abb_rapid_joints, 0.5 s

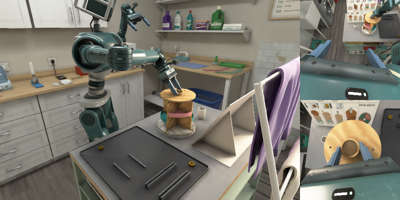R joints 96 53 -100 121 -124 85 96, 490 -243 225, 52 -22 -83, -42 -91 -3, 55. L joints 50 89 19 125 -53 92 -3, 277 283 538, 61 -48 -63, -75 -61 -26, 110. Torso joints 497. Base. Camera 382 -1131 532, -4 93 -37, 100 3 -1
T_ROB_R: MoveAbsJ [95.8,53.4,-99.7,121.2,-123.9,85.0,96.4], vmax, fine, tool0;
T_ROB_R: g_MoveTo 55.3;
T_ROB_L: MoveAbsJ [50.3,89.0,19.2,125.4,-53.3,92.1,-3.0], vmax, fine, tool0;
T_ROB_L: g_MoveTo 110.0;
Set_torso [497.1];
Set_base [0.0,0.0,0.0];

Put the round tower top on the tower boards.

T_ROB_R: MoveAbsJ [97.2,52.9,-102.0,121.0,-123.9,84.3,97.1], vmax, fine, tool0;
T_ROB_R: g_MoveTo 45.4;
T_ROB_L: MoveAbsJ [50.2,89.9,19.0,125.2,-52.9,91.6,-3.4], vmax, fine, tool0;
Set_torso [495.3];
Set_base [-0.2,-0.2,0.0];
